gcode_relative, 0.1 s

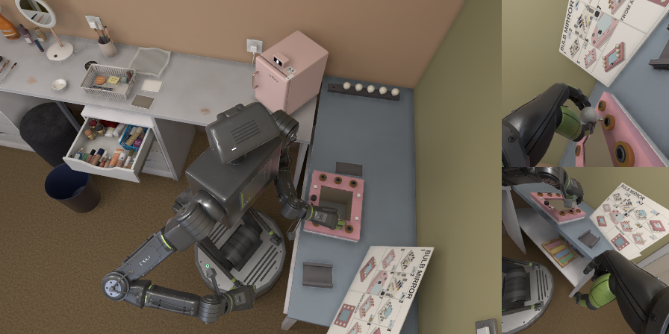R 236 -245 119, -18 20 -96, 65 76 4, 26, tips 15 18 124, 15 75 126, 6 43 74, -10 40 66, -21 39 59. L 353 187 105, 24 56 -80, -92 -13 -37, 29, tips 14 -25 124, 24 -69 125, 6 -70 125, -10 -43 56, -22 -42 51. Base. Camera 406 -414 1441, -31 38 -87, 78 62 0

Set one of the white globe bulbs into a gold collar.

T1 G91 G1 X0.0 Y0.0 Z0.0 A0.0 B0.0 C0.0 S26.2
T2 G91 G1 X-0.6 Y0.4 Z-0.5 A0.3 B-0.8 C0.0 S14.5
